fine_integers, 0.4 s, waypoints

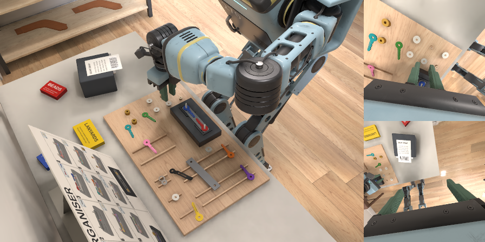R 438 -249 339, 0 0 -100, 0 -100 0, 110. L 442 67 64, 0 0 -100, -97 -26 0, 23. Base. Camera 800 732 860, -33 -54 -78, -84 55 -3
43824,-24931,33908,-31412,-1,3,11000,44235,6701,6358,-24948,19082,12,2328,0,0,0

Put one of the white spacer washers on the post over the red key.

43828,-24926,33904,-31413,-2,3,11000,44360,6651,3073,-24941,19092,4,2328,7,-2,-1
